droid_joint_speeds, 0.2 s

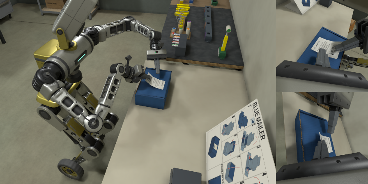R joints 54 11 -60 116 -150 76 -28, 440 114 902, 56 62 -55, 67 5 74, 0. L joints 83 65 -78 107 -68 53 -34, 483 168 915, 30 -68 -66, -92 -38 -3, 0. Torso joints 281. Base. Camera 720 -819 1658, -25 70 -66, 94 33 -1

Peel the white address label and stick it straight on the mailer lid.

[-0.11, 0.05, -0.08, 0.03, -0.11, -0.08, 0.02, 1.00, -0.08, -0.30, -0.12, 0.06, -0.37, -0.26, 0.35, 1.00, 0.000, 0.000, 0.000, 0.00]
